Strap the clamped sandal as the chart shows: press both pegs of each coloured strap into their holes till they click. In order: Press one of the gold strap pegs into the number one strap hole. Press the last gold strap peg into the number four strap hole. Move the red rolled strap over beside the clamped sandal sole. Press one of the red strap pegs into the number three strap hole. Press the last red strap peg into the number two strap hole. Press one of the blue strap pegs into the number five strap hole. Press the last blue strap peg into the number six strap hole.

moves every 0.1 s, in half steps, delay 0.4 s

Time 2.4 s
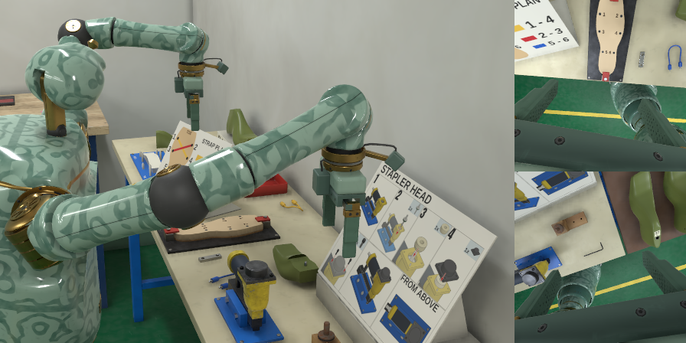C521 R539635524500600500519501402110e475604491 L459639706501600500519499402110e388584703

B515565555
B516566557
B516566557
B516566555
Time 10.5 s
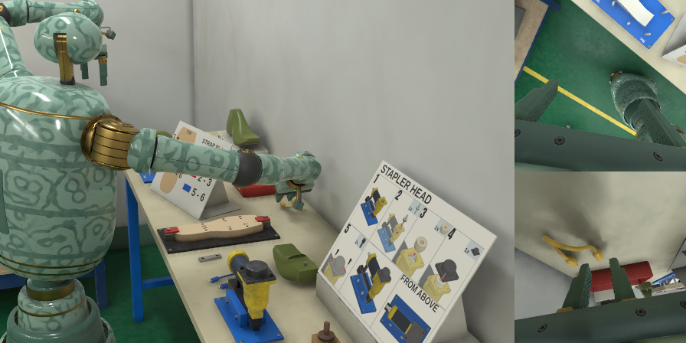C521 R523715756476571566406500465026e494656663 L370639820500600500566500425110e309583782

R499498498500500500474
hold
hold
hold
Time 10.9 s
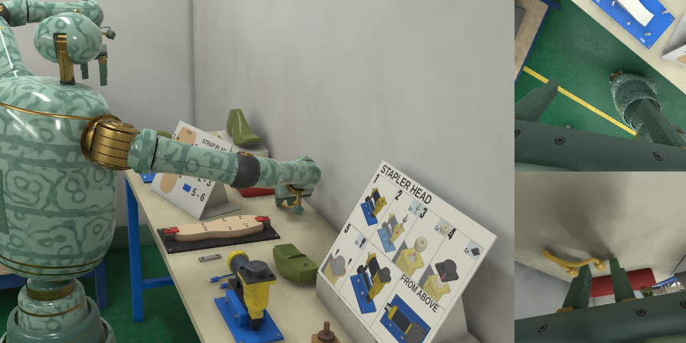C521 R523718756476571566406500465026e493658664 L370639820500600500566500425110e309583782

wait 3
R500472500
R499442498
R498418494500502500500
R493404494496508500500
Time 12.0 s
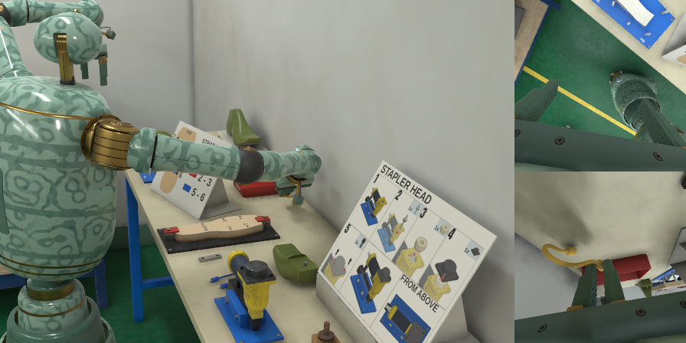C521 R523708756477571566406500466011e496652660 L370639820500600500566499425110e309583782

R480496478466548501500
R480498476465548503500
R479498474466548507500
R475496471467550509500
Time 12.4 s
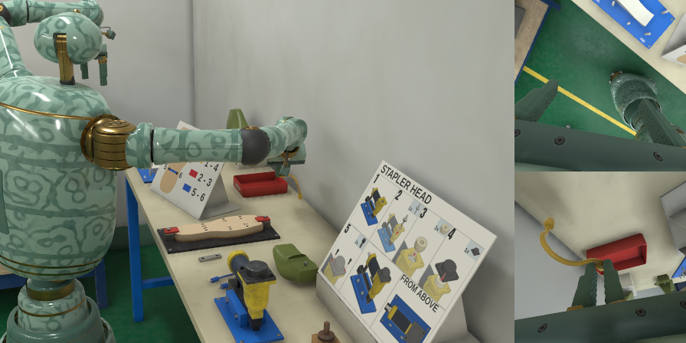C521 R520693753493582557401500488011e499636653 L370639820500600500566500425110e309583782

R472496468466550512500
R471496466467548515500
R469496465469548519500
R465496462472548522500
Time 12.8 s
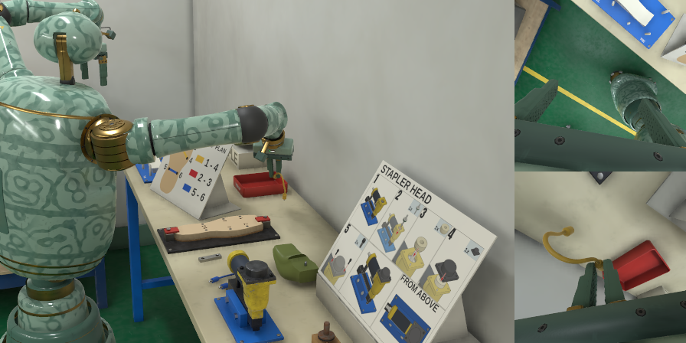C521 R516693747508594534403499524011e498625658 L370639820500600500566500425110e309583782

R465496460473548524500
R467496460476548527500
R468496463479546528500
R471496464481546529500
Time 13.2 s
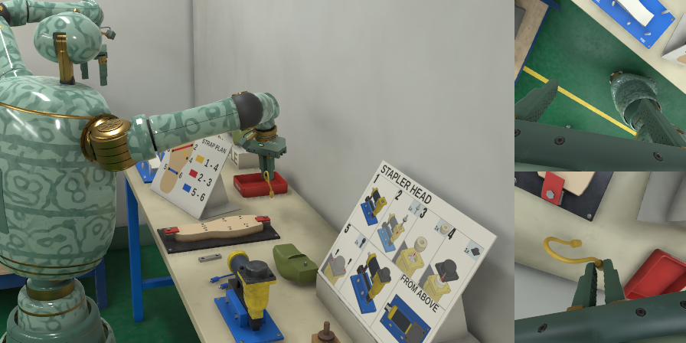C521 R510692740506600508418500558011e495620665 L370639820500600500566500425110e309583782

R471496466484546530500
R472496468487548533500
R475496471490548534500
R478496472492546533500
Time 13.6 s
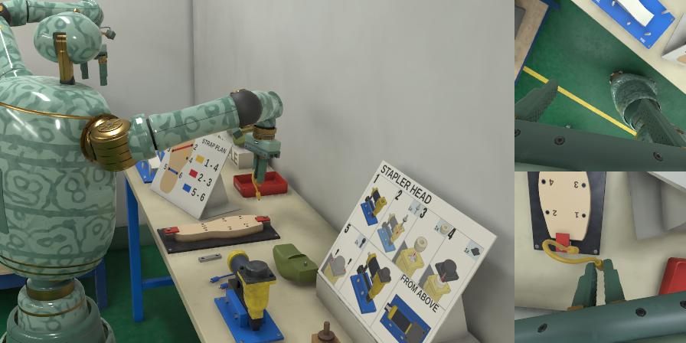C521 R503691732487599491444500583011e494620667 L370639820500600500566500425110e309583782

R480498476494546535500
R480500478499548535500
R482510477503548533500e513534435
R483524479504544533500e508538434
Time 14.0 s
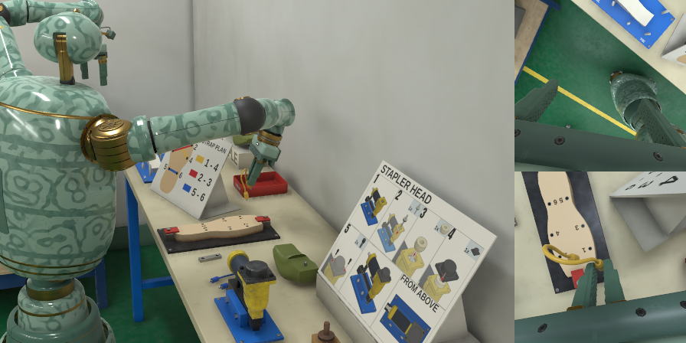C521 R497691725460591492477499597011e496623662 L370639820500600500566499425110e309583782

R488546486504528522500
R493560492502514510500
R497554497
R499538498
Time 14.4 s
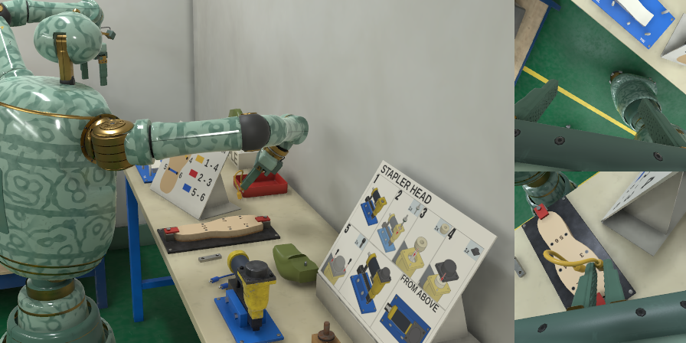C521 R493691720438578509514500599011e499630650 L370639820500600500566499425110e309583782

R499518498
hold
R499500498
hold
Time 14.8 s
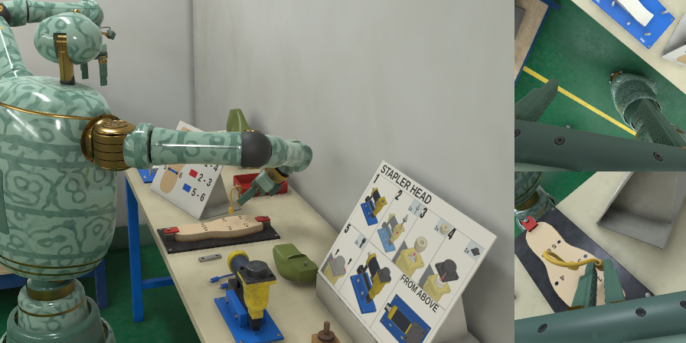C521 R491702718432571519528500596011e500638645 L370639820500600500566499425110e309583782

hold
hold
hold
R500500500
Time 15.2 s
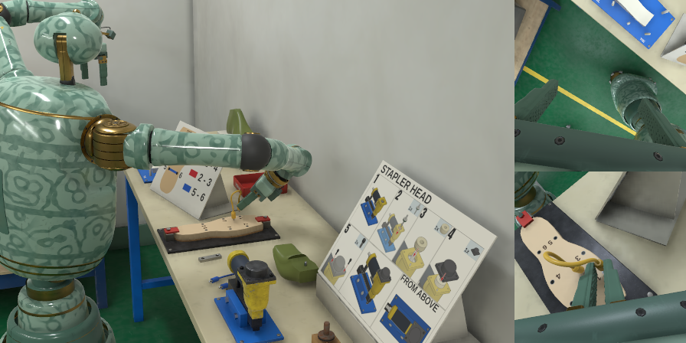C521 R491705718432571519527500596011e500640645 L370639820500600500566500425110e309583782

R500504500501500502500
R502508499501500504500
R502510499502500506500
R502510499
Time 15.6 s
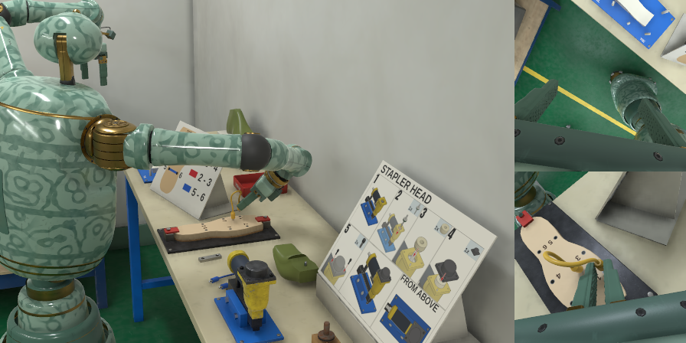C521 R491705718432571519527500596011e500640645 L370639820500600500566500425110e309583782

R499508498
R499508498
R500508500
R500508500
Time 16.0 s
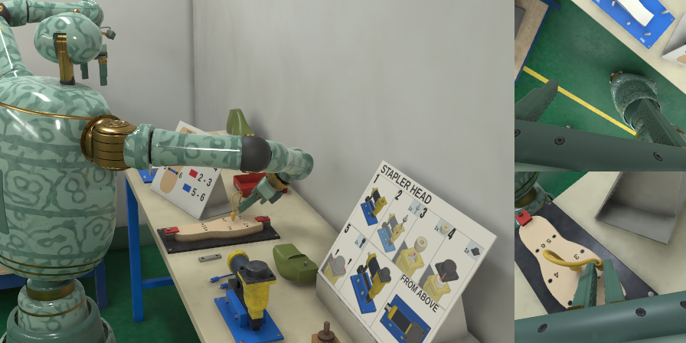C521 R492707718430569520527500596011e500641646 L370639820500600500566500425110e309583782

R498508501
R498510501
R500512500
R499514498
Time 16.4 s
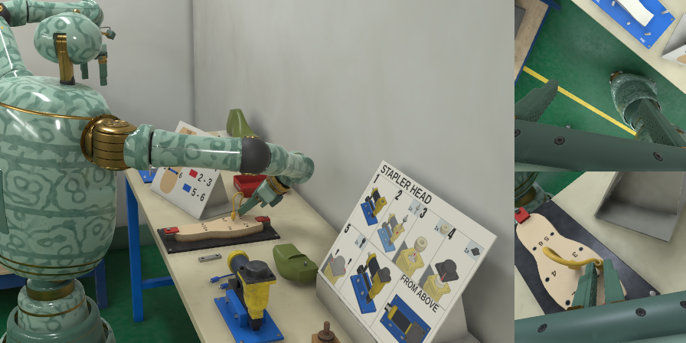C521 R492709718430569520527500596011e499642647 L370639820500600500566500425110e309583782

R499518498
R499520498
R499518498
R499516498
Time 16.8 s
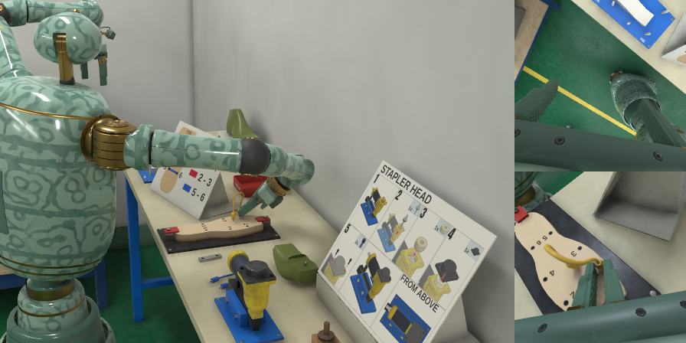C521 R492710718430568520527500596011e499643647 L370639820500600500566500425110e309583782

hold
R499516496499500496500
hold
hold
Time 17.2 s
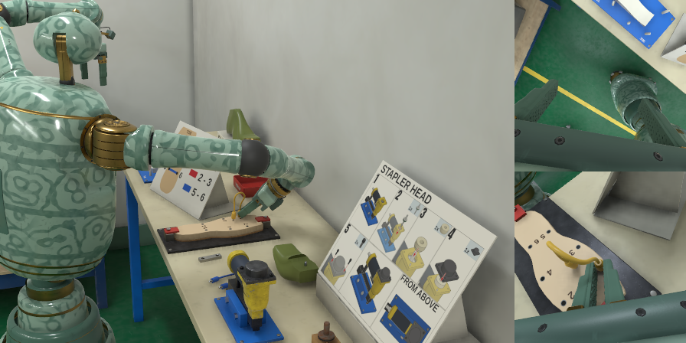C521 R492711718429568521527500596011e499644648 L370639820500600500566499425110e309583782

R499512496
R499508496
R499504496
R499500496
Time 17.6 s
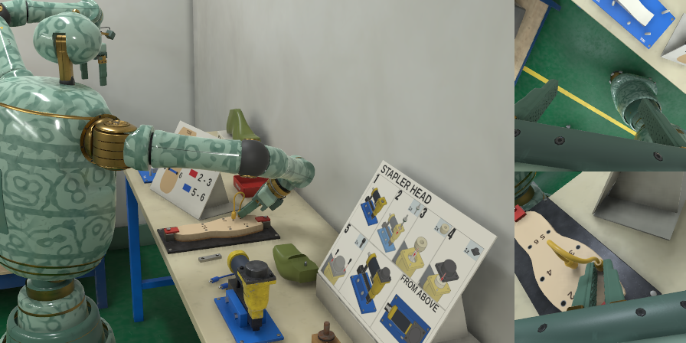C521 R492711718429567521528499596011e499644648 L370639820500600500566499425110e309583782

R499498498
hold
hold
R499498496500500500510
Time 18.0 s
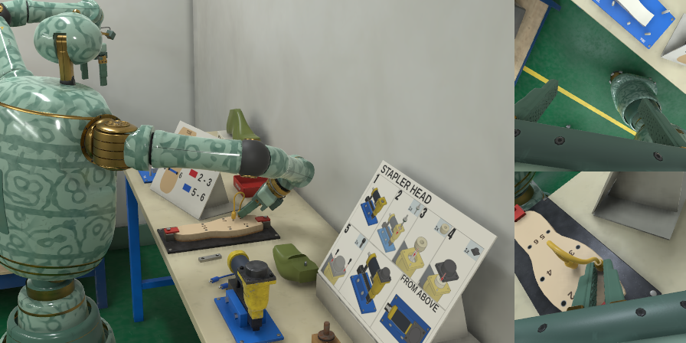C521 R492711718430568521528500596011e499644647 L370639820500600500566499425110e309583782

R499498496500500500507
R499498498
hold
R504498499499500498500
R517496495496500489500
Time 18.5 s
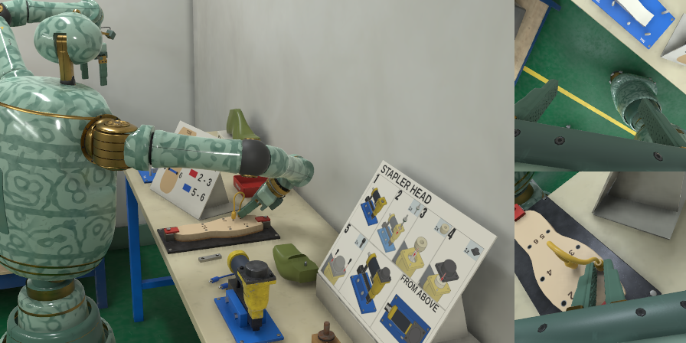C521 R492711718430569520528500596021e499644647 L370639820500600500566500425110e309583782

R526490485495500483500
R518482469495500483500
R504480457497500486506
R492482458
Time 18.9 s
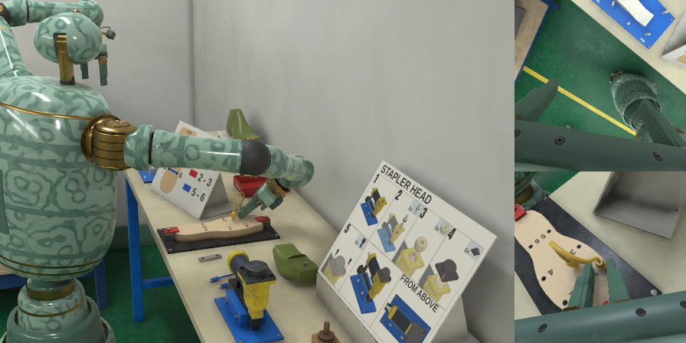C521 R492711718431569520528500596018e499643647 L370639820500600500566500425110e309583782

R487488468499500498500
R492494486
hold
hold
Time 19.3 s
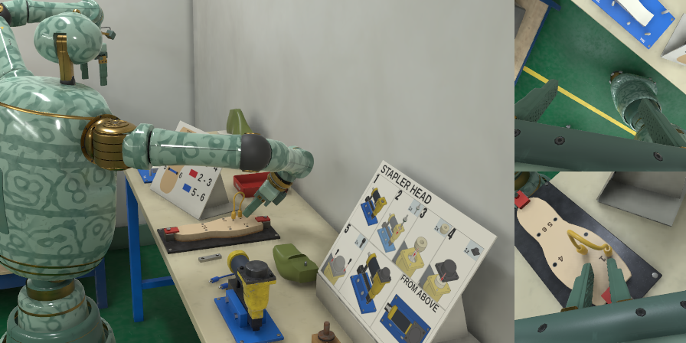C521 R496708712439578518528500596024e500638640 L370639820500600500566499425110e309583782

R499500498
hold
hold
hold
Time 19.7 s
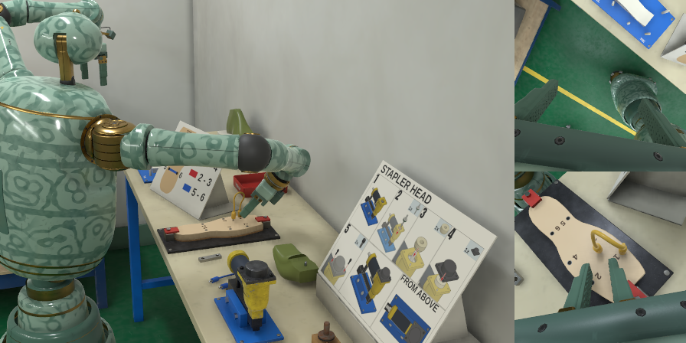C521 R494706708440578518528500596024e499637636 L370639820500600500566499425110e309583782

R491502504
R480504508
R471506509499498498500
R470508510
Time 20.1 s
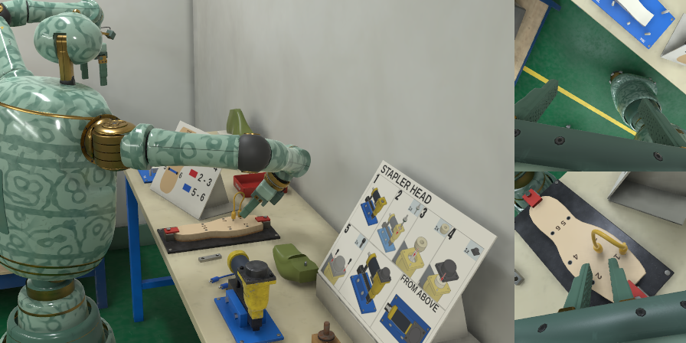C521 R494706708440578518528500596024e499637635 L370639820500600500566500425110e309583782

R473506509
R478504504
R484502502
R490502502
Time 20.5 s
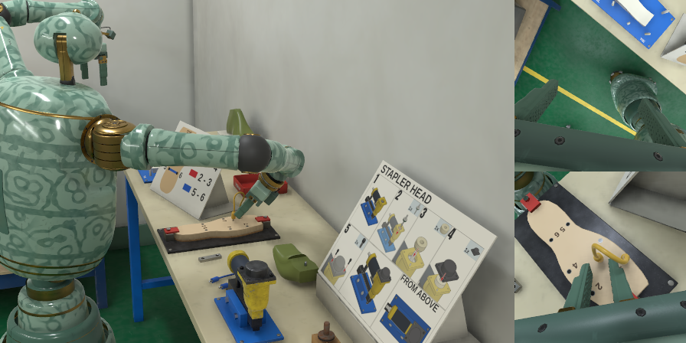C521 R490707709440579517527500596024e499637636 L370639820500600500566500425110e309583782

hold
hold
R500498500500500500476
hold
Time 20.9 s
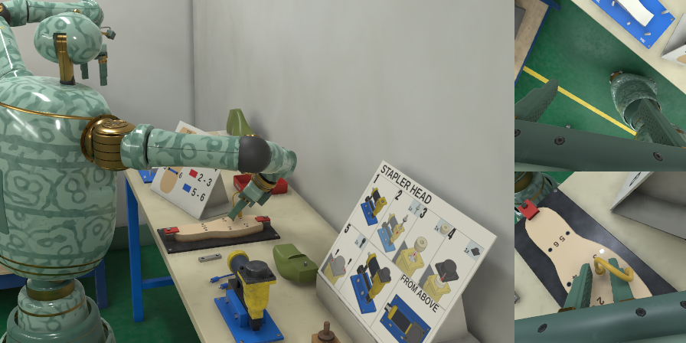C521 R486708711441579517527500596024e499638636 L370639820500600500566500425110e309583782

hold
R497500499
hold
hold
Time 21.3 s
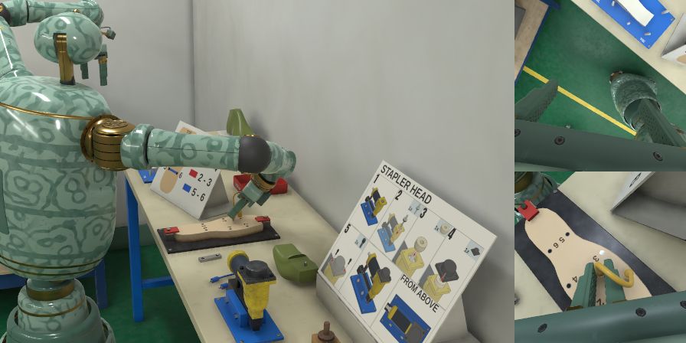C521 R485708711440579517527500596011e499638636 L370639820500600500566500425110e309583782

hold
R500490489499502498500
R499482477
R496484457499502496500
R491492441499500496500e491484445
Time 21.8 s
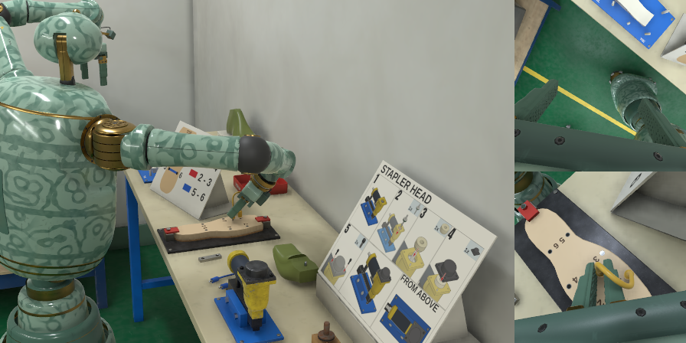C521 R485708711440579517527500596011e499638636 L370639820500600500566500425110e309583782

R492500447499498496500
R494504464
R497502482
R500500494
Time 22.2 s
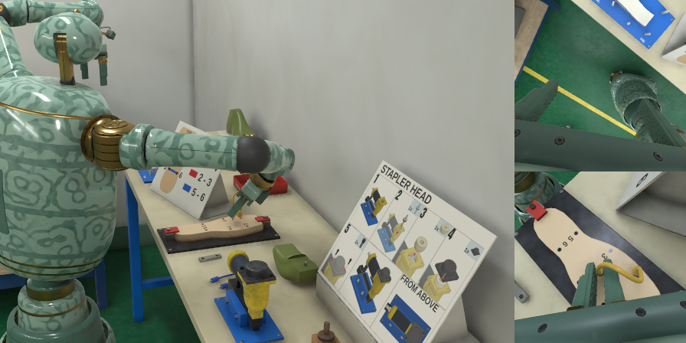C521 R485706706442580517528500596011e499636630 L370639820500600500566499425110e309583782

hold
hold
hold
R497502499499500498500
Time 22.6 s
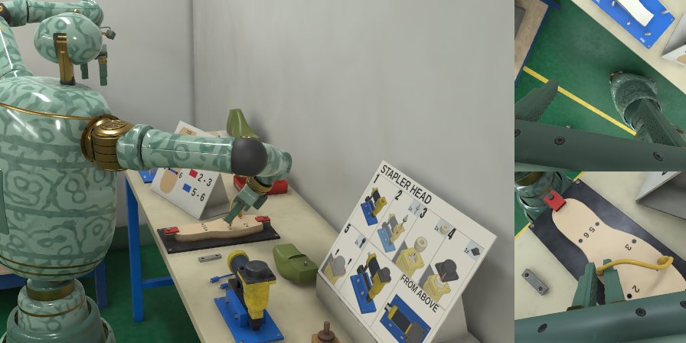C521 R484706697443581516528500596011e497635623 L370639820500600500566499425110e309584782

R497506499501500497500
R499508498
R502508499
R500508500
R500508500
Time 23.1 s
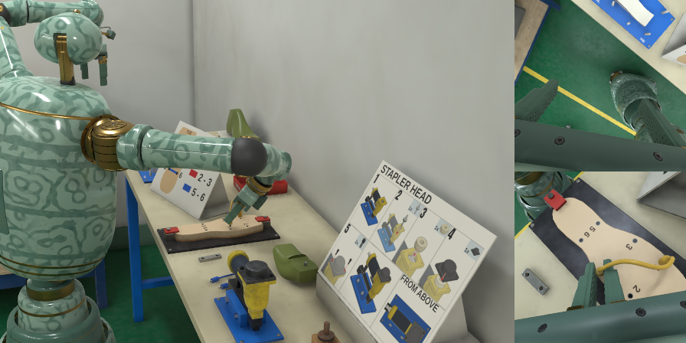C521 R484707697444581516528501596011e497635623 L370639820500600500566500425110e309584782

R500508500
R500510500
R500512500
R499514498
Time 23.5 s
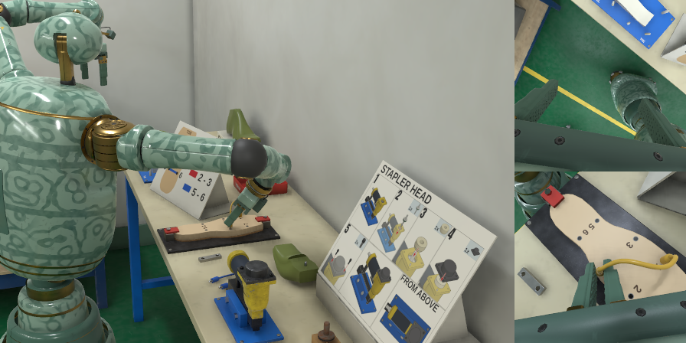C521 R484709697444581516528500596011e497636623 L370639820500600500566500425110e309584782

R499514498
R499516498
R497516499
R497518499
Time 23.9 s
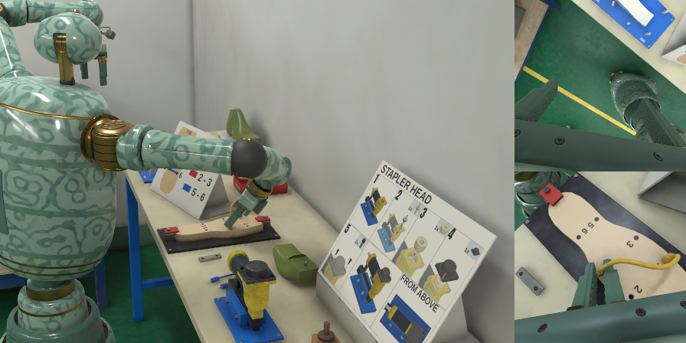C521 R484710697444581516528500596011e497636623 L370639820500600500566499425110e309584782

hold
hold
R499512498
R499508498
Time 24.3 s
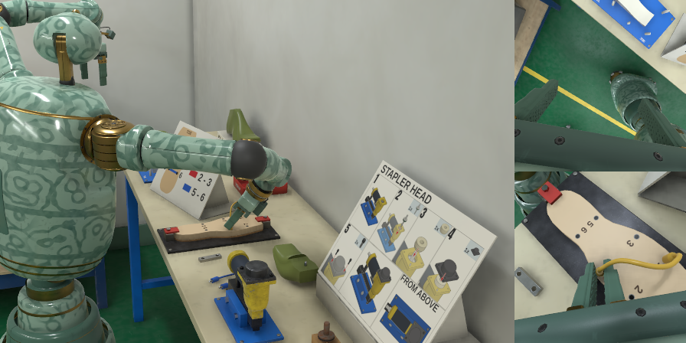C521 R484711697444581517528499596011e497637624 L370639820500600500566499425110e309584782

R497502499
R497498499
hold
hold
hold
